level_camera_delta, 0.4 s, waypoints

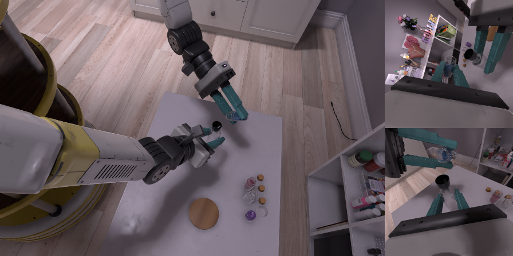R 102 575 327, 63 55 55, 66 0 -75, 34. L 155 494 346, 58 40 -71, -46 88 12, 27. Camera 698, 5 85 52, 100 -6 0

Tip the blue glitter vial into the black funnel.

R500500500500500500498 L493497493510509478497
